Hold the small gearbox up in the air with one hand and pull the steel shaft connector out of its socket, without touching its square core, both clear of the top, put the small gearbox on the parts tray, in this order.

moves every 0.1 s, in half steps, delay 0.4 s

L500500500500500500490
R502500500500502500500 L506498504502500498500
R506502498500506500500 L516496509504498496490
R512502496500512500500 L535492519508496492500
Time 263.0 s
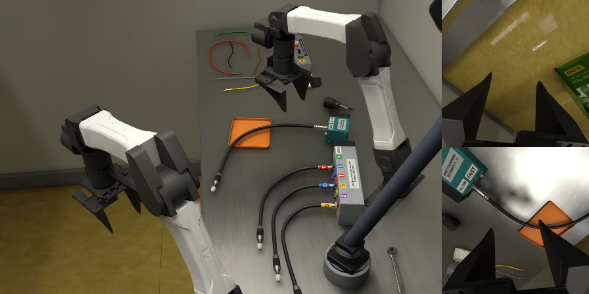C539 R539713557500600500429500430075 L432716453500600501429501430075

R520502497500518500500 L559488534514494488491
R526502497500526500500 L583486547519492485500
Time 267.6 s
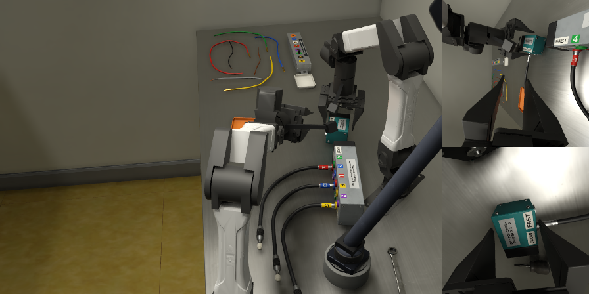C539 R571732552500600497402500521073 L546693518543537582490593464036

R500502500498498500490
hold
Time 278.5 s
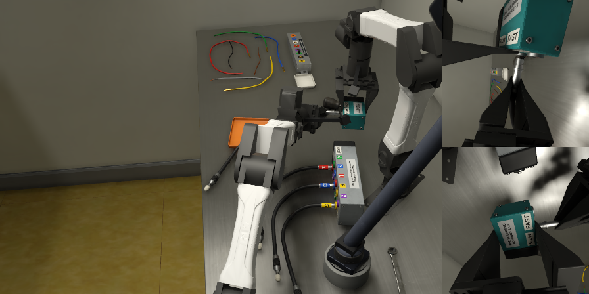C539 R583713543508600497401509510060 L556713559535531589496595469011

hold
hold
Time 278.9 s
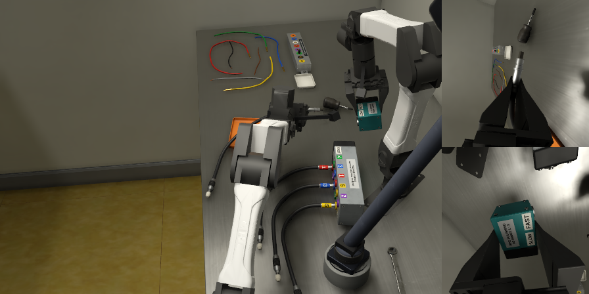C539 R588712541519598494402519508060 L550714561525532592496595468011

R514494514496490498500 L498492504
R519492537498480500500 L506488502502500498500
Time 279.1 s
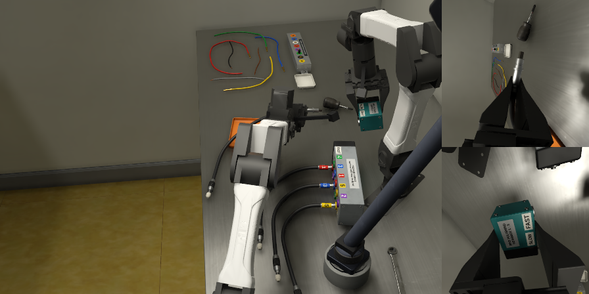C539 R588712541519598494402519508060 L550714561524532592496595468011

R524490557498472502500 L516480501500502498500
R528490575498462502500 L532470499500506494500
R529490587498458504500 L554462496498510492500
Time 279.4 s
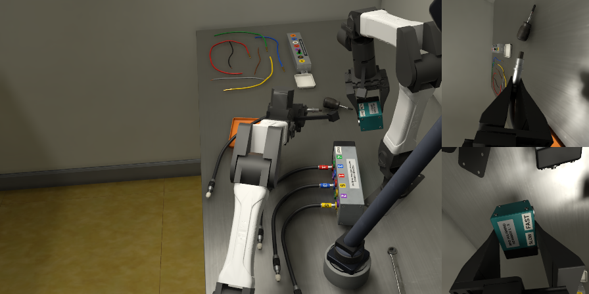C539 R589712542519598494402520507060 L550714561524532592496595468011

R525488591498456504500 L572456492496516488500
R517488589498456504500 L580456489492518486500
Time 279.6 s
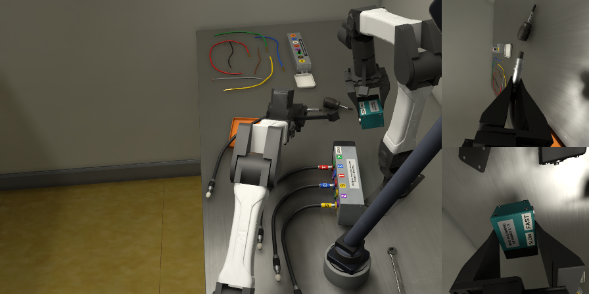C539 R590712546519598495402519500060 L551713561525532591496595468011

R497488580500456504500 L572468488490516488500
R474488567500456506500 L556490488486510492500
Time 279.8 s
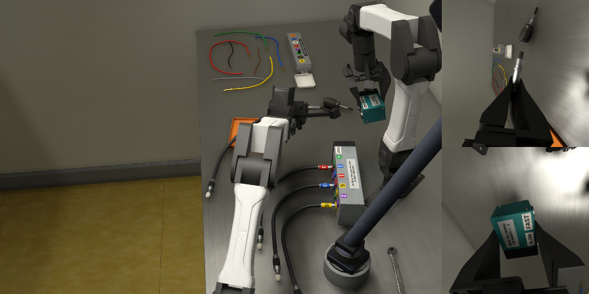C539 R592711553518598497402517488060 L554711561527532591497595468011

R444488554500456506500 L528524489480504497500
R419492543498456506500 L504550490474498503500
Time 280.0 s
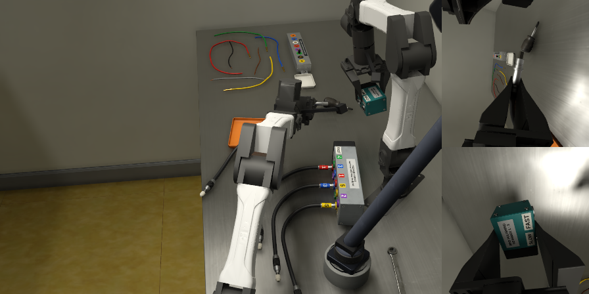C539 R594710562516599499405515474060 L561707560533532589499594466011

R401496529500456504500 L484572491470492507500
R393502515500456504500 L472582493468488509500
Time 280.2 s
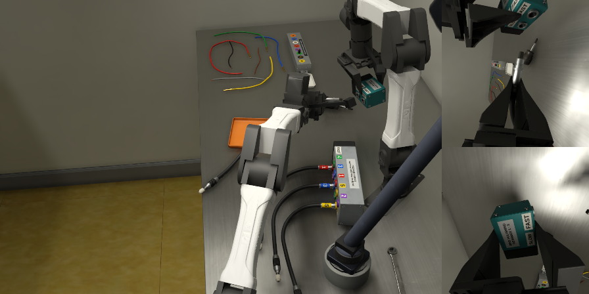C539 R593710570514599502409513461060 L567704559538535586500593463011

R386506500500456506500 L470586495470488509500
R380510492500454506500 L472580497474488507500
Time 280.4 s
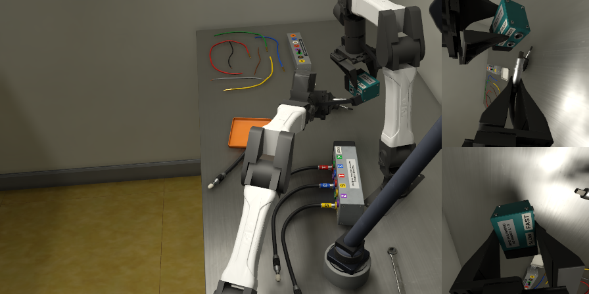C539 R587709575511599504415511449060 L569707558539541583500590456011

R378510490500454506500 L478570499480490505500
R378512490500456506500 L484560499486492506500
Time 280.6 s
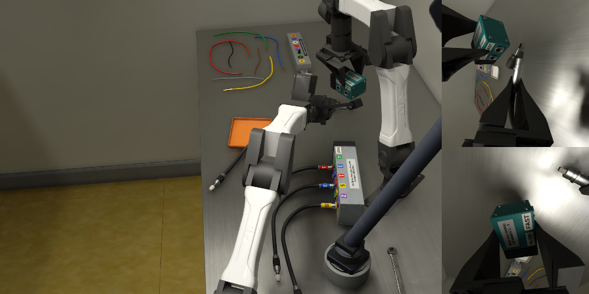C539 R577709578508600505423510437060 L567715557536550579499585447011

R380516490500456506500 L490546500490494504500
R386520488500456504500 L494532502
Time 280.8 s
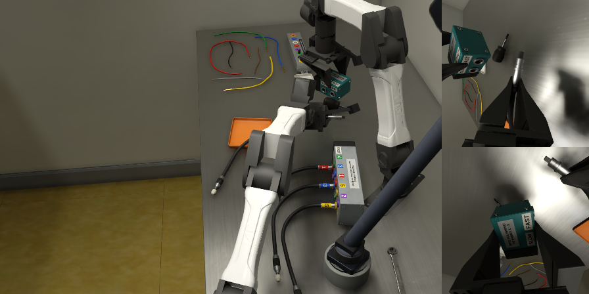C539 R566710578505600506432508427060 L565723556532559575498579439011

R389522482500456504500 L498522502
R393524475500456504500 L498514502
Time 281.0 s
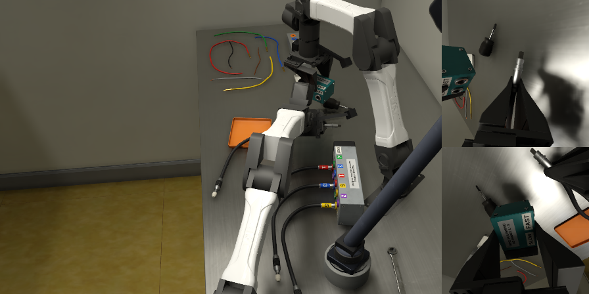C539 R555712577502600506444506418060 L563729556529564571498575434011

R399526473498460504500 L498508504
R411528473498466504500
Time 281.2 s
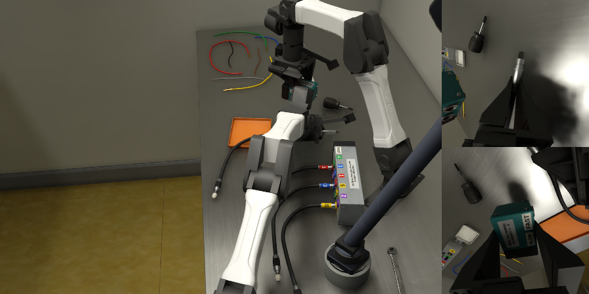C539 R543714576499600506456505410060 L563733556527566570498573432011

R425530476500474502500
R443528478500482500500
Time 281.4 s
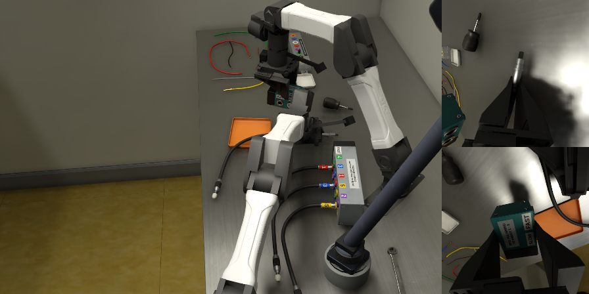C539 R533716574497600505469504405060 L563735556527567569498572431011

R462520487
R478512493
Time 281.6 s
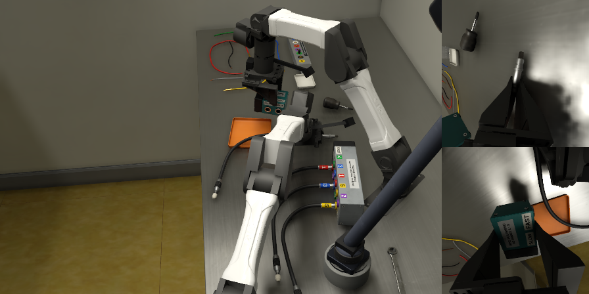C539 R524719572495600503481502402060 L563735555527567569498572431011

hold
hold
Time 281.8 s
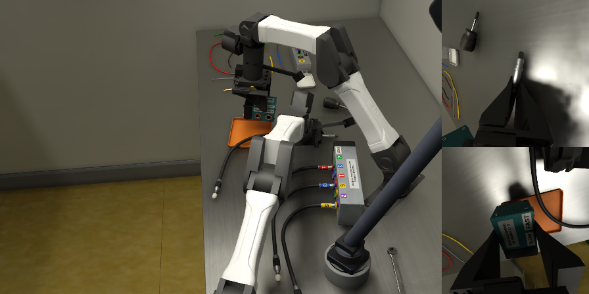C539 R517722569495600502488502401060 L563735555527567569498572431011

R498498502
hold
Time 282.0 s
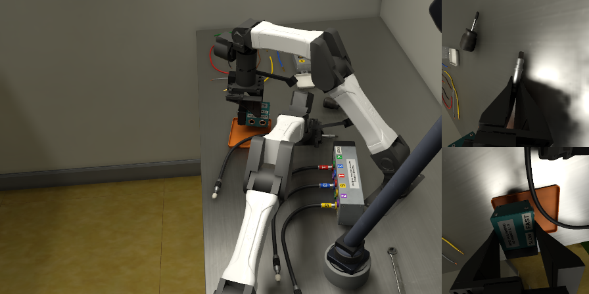C539 R514725568495600501491501400060 L563735555527567569498572431011

L498500504500496500510
L498498504500496500507
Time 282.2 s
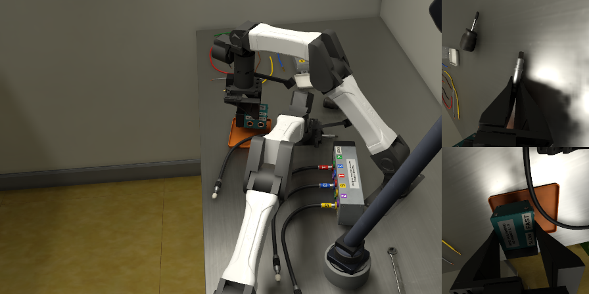C539 R513725567495600502491501400060 L563735555527567569498572431011

L496502500498498502504
hold
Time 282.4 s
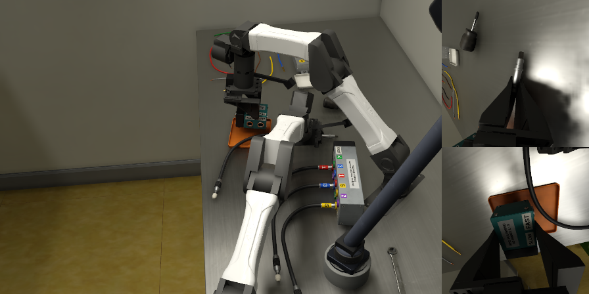C539 R513725567495600501491501400060 L563735555527567569498572431011

L496504498
L494504496500500498500
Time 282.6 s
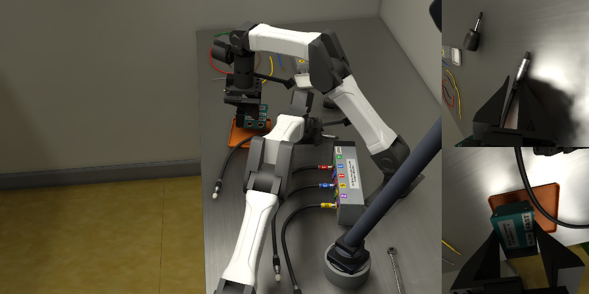C539 R513725567495600501491501400060 L563734556526566570499573432018

L490498490502502494500
L479486483508504488500
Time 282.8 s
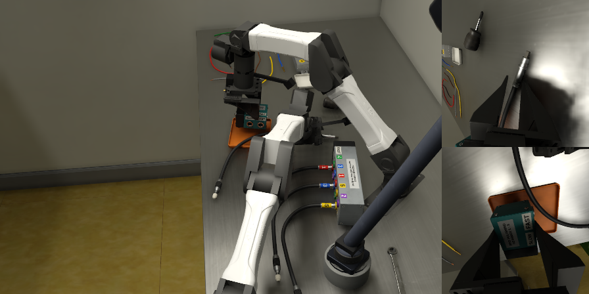C539 R513725567495600501491501400060 L563734556527566570499573432025

L463476479513506480500
R500498506 L441462480519508475500
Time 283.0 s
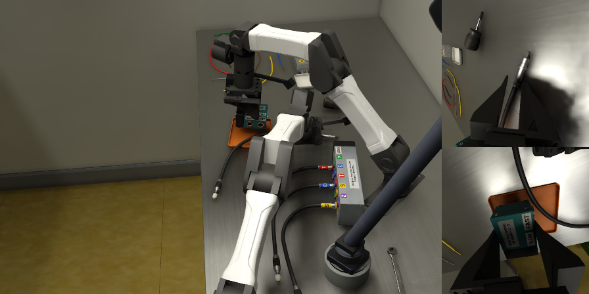C539 R513725567495600501491501400060 L562734556527566571500573432025

R498502508500500500500 L425452482523510471500
R496508508500500500500 L418452485523512471500
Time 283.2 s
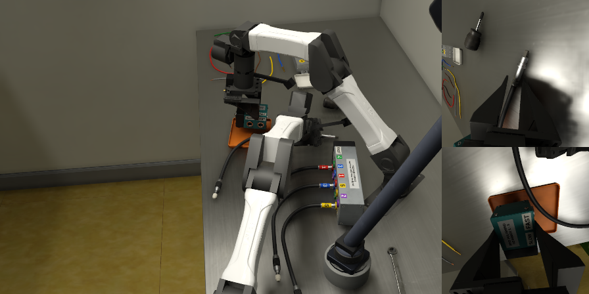C539 R513725567495600501491501400060 L561733555530563572501575433025

R496514510500500498500 L424456486519510475500
R500518510498500498500 L438466490515508480500
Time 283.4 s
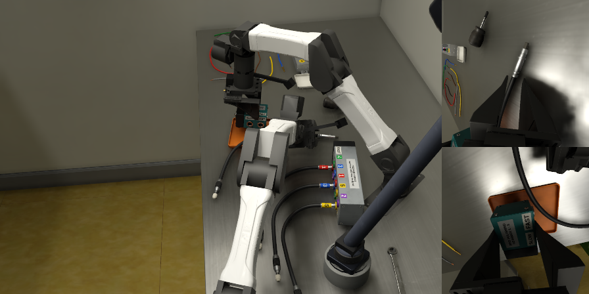C539 R513725568495600501491501400060 L556731553536557574506578437025

R500520508498500496500 L460476493510504486500
R502518504496500496500 L480486495
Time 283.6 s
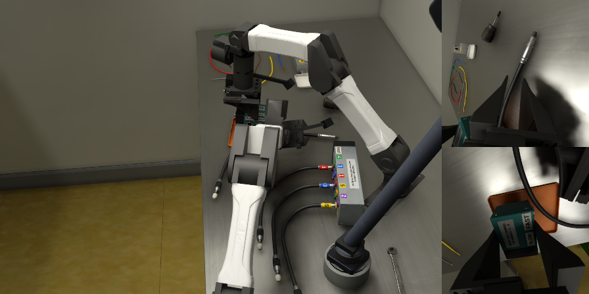C539 R513727568495600501491500400060 L548726552543547577511582443025

R502516502498500496500 L492490498502502496500
R502510502498500496500
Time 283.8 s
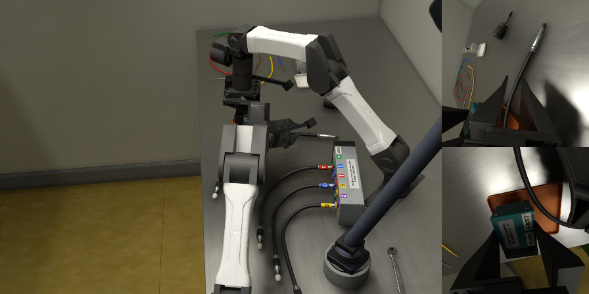C539 R512729569496600500491500400060 L542723551548541578515584447025

R502508502
L502492500
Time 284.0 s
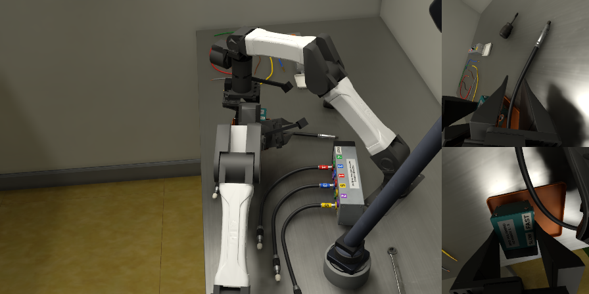C539 R512731569497600499491498400060 L539723550549538578517584449025

R502508500
hold
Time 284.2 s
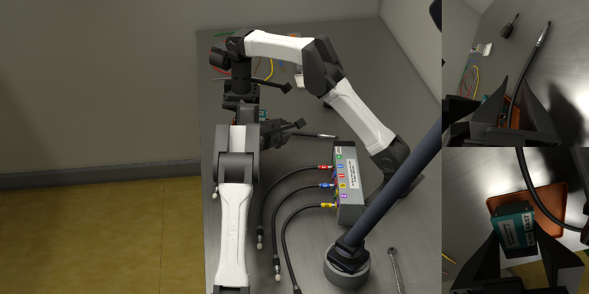C539 R512731569498600498490498400060 L539723550550538578517584449025

hold
R502508502500500498515
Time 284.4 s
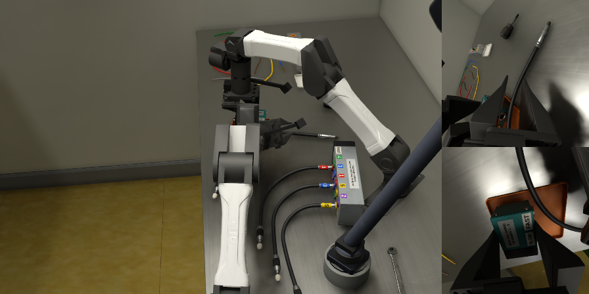C539 R512731569498600498491498400060 L539723550550538578517584449025

hold
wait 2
R500502502
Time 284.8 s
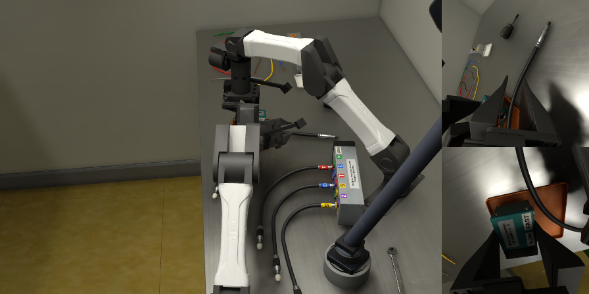C539 R512732569498600498491498400062 L539723550550538578517584449025

R500496502502500500500
R502486502504500504500
